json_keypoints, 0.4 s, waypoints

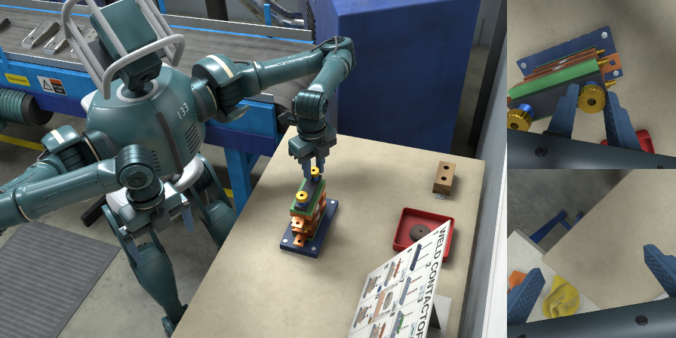R 386 -158 277, 0 0 -100, 0 100 0, 110. L 354 265 167, 0 0 -100, 5 100 0, 28. Base. Camera 1063 -327 1076, -62 37 -69, 59 80 -11
{"right": {"points": [385.5, -158.0, 396.9, 385.6, -222.9, 276.8, 385.5, -92.9, 276.9]}, "left": {"points": [354.7, 265.1, 286.6, 355.7, 289.2, 166.6, 353.2, 241.1, 166.5]}, "base": [0.0, 0.0, 0.000]}

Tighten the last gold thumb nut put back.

{"right": {"points": [385.4, -157.9, 396.5, 385.5, -222.8, 276.5, 385.4, -92.8, 276.6]}, "left": {"points": [354.4, 266.1, 286.3, 360.3, 274.0, 166.3, 347.7, 258.5, 166.4]}, "base": [-0.1, 0.0, 0.000]}
